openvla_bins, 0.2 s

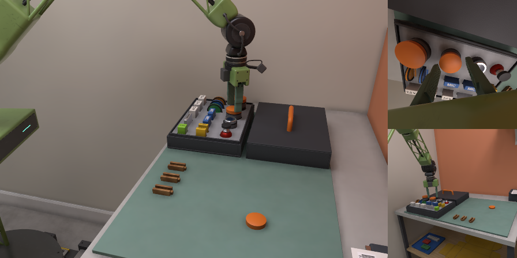R 130 -72 1098, 1 90 44, 24 42 -87, 57. Base. Camera 1332, -1 -90 -44

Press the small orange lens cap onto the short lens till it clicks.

129 133 97 128 128 128 139 128 128 128
